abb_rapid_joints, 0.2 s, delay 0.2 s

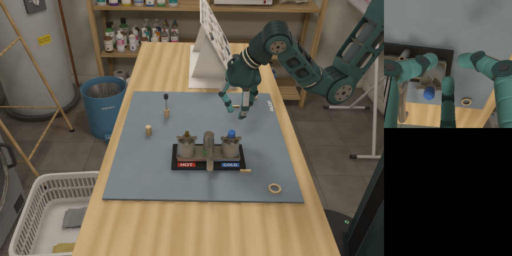R joints -29 18 117 -24 -100 -153, 457 162 128, 1 1 -100, -99 16 -1, 30, tips 0 -24 152, 20 12 152, -20 12 152. Torso joints 774. Base. Camera 390 1001 680, 19 -78 -60, -97 -25 1
MoveAbsJ [-29.4,18.4,117.1,-23.9,-100.4,-153.3], vmax, fine, tool0;
g_MoveTo 30.2;
Set_thumb [0.0,-23.6,152.5];
Set_index [20.1,11.6,152.1];
Set_middle [-20.2,11.7,152.3];
Set_torso [774.0];
Set_base [0.0,0.0,0.0];

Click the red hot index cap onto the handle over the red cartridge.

MoveAbsJ [-16.1,11.9,122.3,-22.9,-99.5,-154.1], vmax, fine, tool0;
g_MoveTo 30.9;
Set_thumb [0.0,-23.8,152.5];
Set_index [19.8,12.1,152.2];
Set_middle [-19.9,11.2,152.3];
